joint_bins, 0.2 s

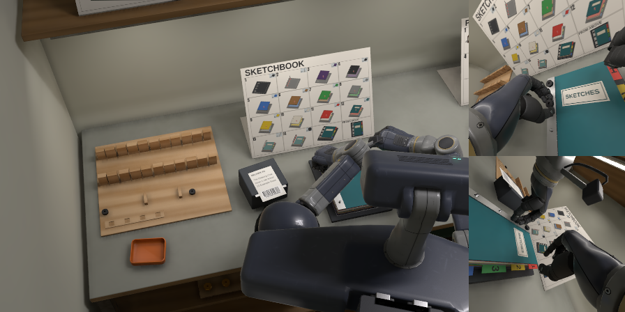R joints 2 49 -19 42 78 -61 -99, 659 26 97, 38 41 -83, 4 89 46, 9, tips 15 30 124, 15 64 126, 6 44 74, -10 40 66, -21 39 60. L joints 8 38 -41 75 -12 -96 74, 577 152 61, 0 0 -100, -68 -73 0, 15, tips 15 -32 125, 24 -62 126, 7 -62 126, -10 -40 66, -22 -39 60. Torso joints 603. Base. Camera -494 141 1422, 61 18 -77, 23 -97 -4

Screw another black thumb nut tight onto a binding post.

128 128 128 128 128 128 129 24 128 128 128 128 128 128 128 128 128 128 128 128 128 128 128 138 126 119 135 135 137 114 0 129 124 127 128 129 127 128 129 127 128 128 128 128 128 128 127 128 128 128
